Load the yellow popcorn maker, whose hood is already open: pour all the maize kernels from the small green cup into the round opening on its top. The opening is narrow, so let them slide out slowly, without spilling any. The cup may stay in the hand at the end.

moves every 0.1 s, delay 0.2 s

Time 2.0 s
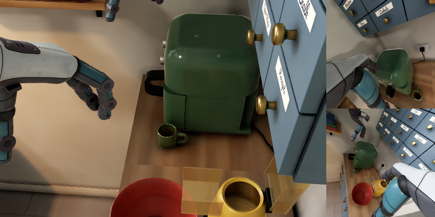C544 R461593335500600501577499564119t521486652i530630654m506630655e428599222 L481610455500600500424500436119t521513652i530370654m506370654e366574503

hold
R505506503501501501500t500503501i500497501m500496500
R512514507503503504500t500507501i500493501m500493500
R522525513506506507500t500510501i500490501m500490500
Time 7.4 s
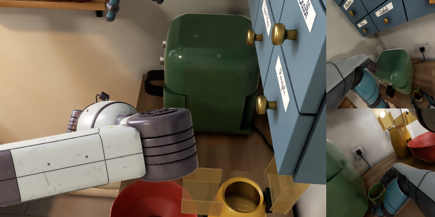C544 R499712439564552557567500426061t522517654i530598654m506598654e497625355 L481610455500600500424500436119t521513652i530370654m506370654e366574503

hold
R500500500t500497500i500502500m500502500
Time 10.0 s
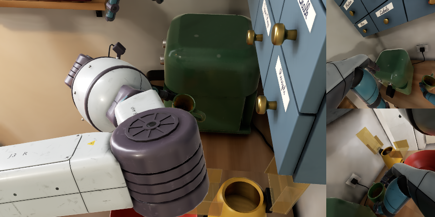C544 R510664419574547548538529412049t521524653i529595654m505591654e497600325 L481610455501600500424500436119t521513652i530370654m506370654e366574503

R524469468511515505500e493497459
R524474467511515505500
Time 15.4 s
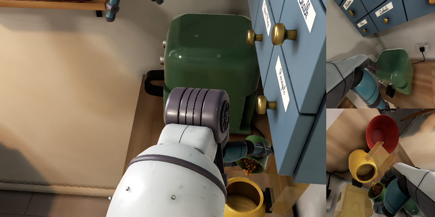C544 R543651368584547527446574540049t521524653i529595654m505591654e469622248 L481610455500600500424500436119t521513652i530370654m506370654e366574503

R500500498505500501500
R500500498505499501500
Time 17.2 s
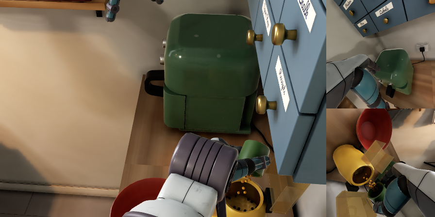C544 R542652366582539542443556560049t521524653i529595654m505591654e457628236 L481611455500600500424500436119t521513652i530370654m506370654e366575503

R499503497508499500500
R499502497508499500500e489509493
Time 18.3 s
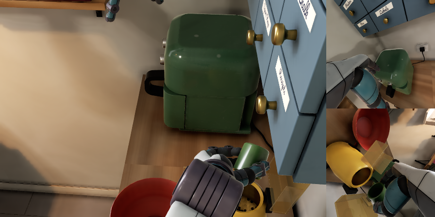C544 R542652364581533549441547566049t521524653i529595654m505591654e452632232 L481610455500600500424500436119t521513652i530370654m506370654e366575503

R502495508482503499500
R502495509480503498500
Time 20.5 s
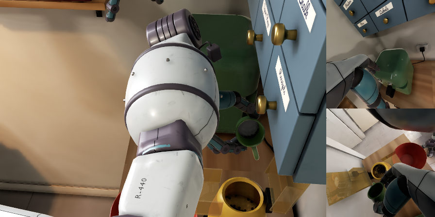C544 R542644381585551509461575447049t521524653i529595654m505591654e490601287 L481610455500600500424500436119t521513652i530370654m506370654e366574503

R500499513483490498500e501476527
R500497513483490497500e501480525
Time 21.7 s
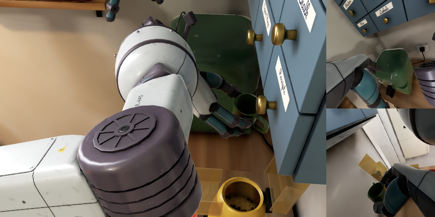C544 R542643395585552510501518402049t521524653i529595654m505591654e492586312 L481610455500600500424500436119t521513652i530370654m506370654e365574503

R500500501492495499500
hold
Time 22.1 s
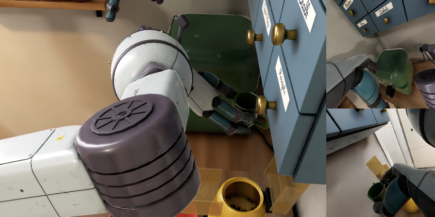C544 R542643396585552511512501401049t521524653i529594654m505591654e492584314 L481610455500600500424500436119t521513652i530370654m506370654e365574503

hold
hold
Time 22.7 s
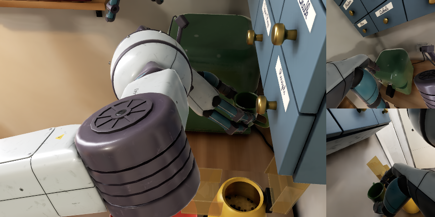C544 R542643396585552511512500401049t521524653i529594654m505591654e492584314 L481610455500600500424500436119t521513652i530370654m506370654e365574503

hold
hold
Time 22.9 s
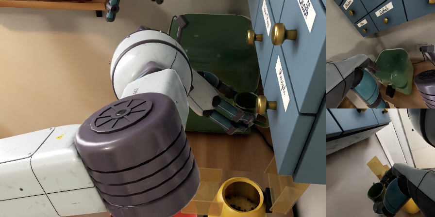C544 R542643396585552511512500401049t521524653i529594654m505591654e492584314 L481610455500600500424500436119t521513652i530370654m506370654e365574503

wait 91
Rt502540488
hold
hold
hold
hold
hold
hold
hold
hold
hold
hold
Rt504540488
hold
hold
hold
hold
hold
hold
hold
hold
hold
hold
Rt505540488
done
